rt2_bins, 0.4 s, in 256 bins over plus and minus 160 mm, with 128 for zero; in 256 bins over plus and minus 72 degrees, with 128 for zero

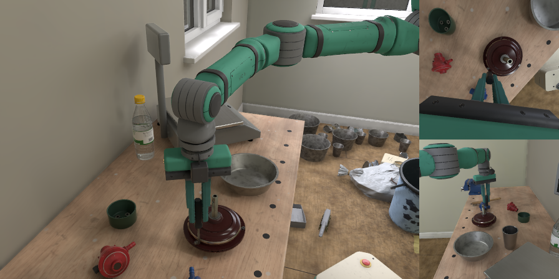R 28 759 131, 0 0 -100, -37 -93 0, 17. Camera -455 1011 637, 75 -43 -50, -50 -87 1

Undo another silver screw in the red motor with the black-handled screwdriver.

0 129 129 127 128 128 177 239
